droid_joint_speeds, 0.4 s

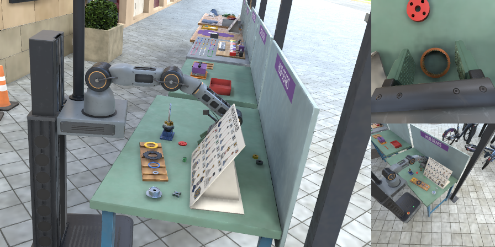R joints 7 78 45 7 100 9, 547 -32 882, -66 20 -72, 29 96 0, 65. Torso joints 578. Base. Camera 227 -1645 1617, 13 92 -37, 99 -10 11

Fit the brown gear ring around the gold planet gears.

[0.00, 0.03, -0.03, 0.00, 0.00, 0.00, 0.36, 0.000, 0.000, 0.000, 0.000]
